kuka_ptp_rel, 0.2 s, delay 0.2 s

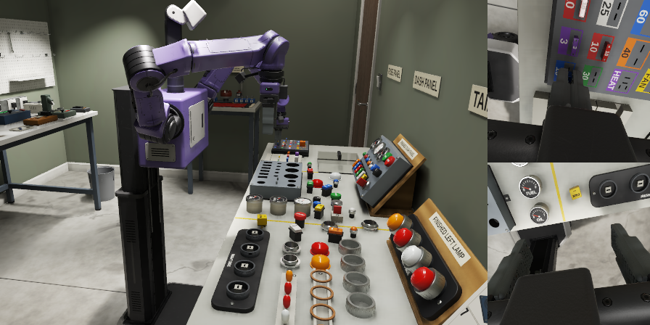R joints 168 51 32 103 -9 -117 70, 430 -310 304, 0 0 -100, 0 -100 0, 94. L joints 154 19 -34 109 12 -46 64, 395 502 60, 0 0 -100, 100 0 0, 4. Torso joints 710. Base. Camera 535 -1384 520, -16 94 -29, 99 17 1

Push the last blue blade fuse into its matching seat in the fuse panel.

R: PTP_REL {A1 -0.21, A2 -0.16, A3 0.08, A4 -0.15, A5 0.00, A6 0.08, A7 -0.07}
L: PTP_REL {A1 -0.93, A2 0.50, A3 0.30, A4 -0.15, A5 -0.18, A6 0.95, A7 -0.30}
L: GRIP(0.0)
